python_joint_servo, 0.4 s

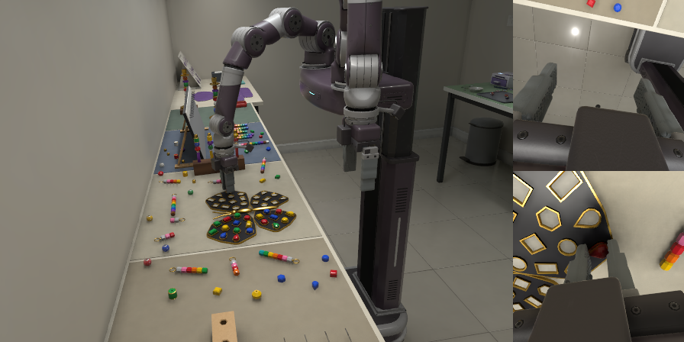R joints -30 69 25 66 0 21 8, 437 26 25, -1 0 -100, 37 -93 0, 23. L joints 71 25 20 118 0 18 -72, 163 492 240, 0 0 -100, 0 -100 0, 94. Torso joints 858. Base. Camera 470 1239 599, -10 -91 -40, -99 14 -6
right.servo_j([-0.516, 1.209, 0.428, 1.144, 0.006, 0.364, 0.134])
right.gripper.move(0.023)
left.servo_j([1.247, 0.434, 0.345, 2.053, 0.004, 0.311, -1.251])
left.gripper.move(0.094)
torso.move(0.858)
base.move(0.000, 0.000, 0.000)

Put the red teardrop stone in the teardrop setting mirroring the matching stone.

right.servo_j([-0.516, 1.218, 0.426, 1.136, 0.006, 0.365, 0.134])
right.gripper.move(0.020)
left.servo_j([1.246, 0.434, 0.344, 2.052, 0.003, 0.312, -1.249])
